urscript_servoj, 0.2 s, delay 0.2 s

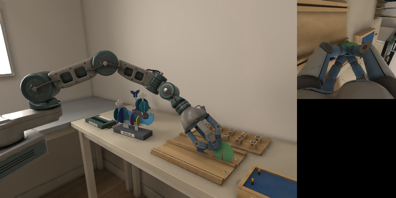R joints 18 44 66 60 39 14 74, 324 -691 58, -32 -70 -64, -84 -11 54, 2, tips 0 -10 156, 10 0 156, 0 11 157, -11 0 156. Torso joints 576. Base. Camera -316 -695 383, 91 35 -24, 35 -94 -6
servoj([0.3109, 0.7714, 1.1488, 1.0465, 0.6826, 0.2511, 1.2944])
rq_move(251)
set_thumb([0.000, -0.010, 0.156])
set_index([0.010, 0.000, 0.156])
set_middle([0.000, 0.011, 0.157])
set_ring([-0.011, 0.000, 0.156])
set_torso([0.576])
set_base([0.000, 0.000, 0.0000])

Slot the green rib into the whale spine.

servoj([0.2573, 0.8448, 1.0353, 1.1354, 0.6478, 0.2515, 1.2521])
rq_move(255)
set_thumb([0.000, 0.015, 0.139])
set_index([-0.027, 0.000, 0.126])
set_middle([0.000, -0.026, 0.126])
set_ring([0.022, 0.000, 0.129])
set_base([0.000, 0.000, -0.0004])
